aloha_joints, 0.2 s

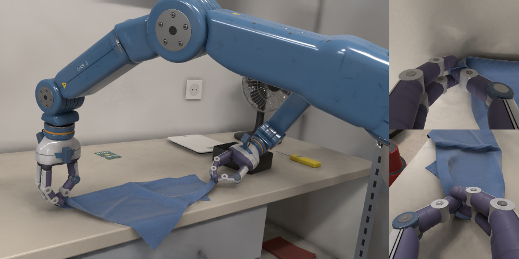R joints 105 -10 68 80 -66 -72, 610 61 29, -3 89 -46, 92 21 33, 0, tips 0 -1 141, 12 3 144, -12 10 146. L joints 112 28 51 -6 -51 75, 668 474 27, 14 -3 -99, 14 -99 5, 0, tips 0 4 145, 12 -4 148, -12 2 146. Torso joints 766. Camera -111 730 372, 76 -61 -21, -61 -79 8
[1.962, 0.489, 0.897, -0.110, -0.897, 1.307, 0.00, 0.000, 0.004, 0.145, 0.012, -0.004, 0.148, -0.012, 0.002, 0.146, 1.840, -0.168, 1.194, 1.399, -1.153, -1.261, 0.00, 0.000, -0.001, 0.141, 0.012, 0.003, 0.144, -0.012, 0.010, 0.146, 0.766]

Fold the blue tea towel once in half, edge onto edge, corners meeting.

[1.956, 0.468, 0.891, -0.123, -0.864, 1.326, 0.00, 0.000, -0.018, 0.131, 0.012, 0.018, 0.136, -0.012, 0.018, 0.136, 1.834, -0.160, 1.167, 1.455, -1.120, -1.144, 0.00, 0.000, 0.001, 0.141, 0.012, 0.000, 0.143, -0.012, 0.002, 0.143, 0.766]
